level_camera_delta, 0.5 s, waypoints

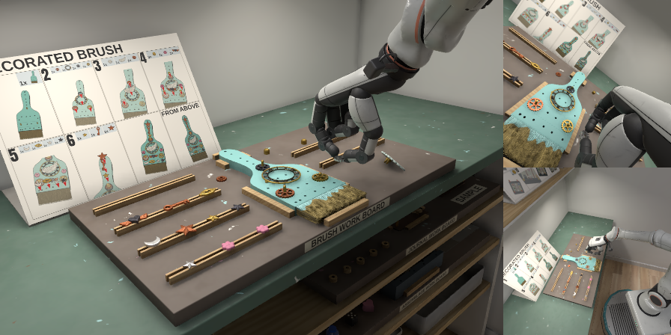R 149 335 766, -1 100 3, -63 -3 77, 4, tips 25 49 154, 26 84 156, 9 64 89, -14 61 80, -31 59 72. Base. Camera 1205, -2 41 91, 100 4 0

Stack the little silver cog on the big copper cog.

R409503444499500501496t501510495i502490495m500500500r500500499l501499500 B500500500
